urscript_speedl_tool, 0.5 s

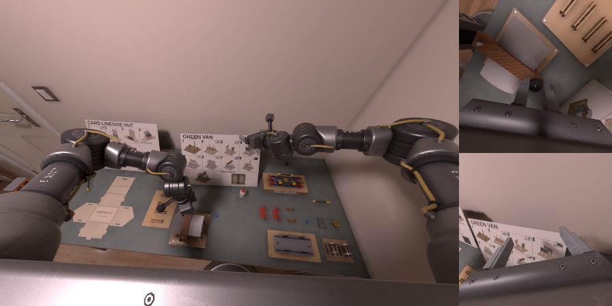R 100 476 513, -33 50 80, 92 0 38, 94. L -181 691 256, 0 100 0, -36 0 93, 24. Base. Camera 806, 0 76 65, 100 0 0

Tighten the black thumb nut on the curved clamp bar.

speedl(in_tool([0.000, 0.000, 0.000, 0.00, 0.00, 0.00]), a=5) # right
rq_move(38) # right
speedl(in_tool([0.000, 0.000, -0.002, 0.00, 0.00, 2.24]), a=5) # left
rq_move(255) # left
set_base([0.000, 0.000, 0.000])
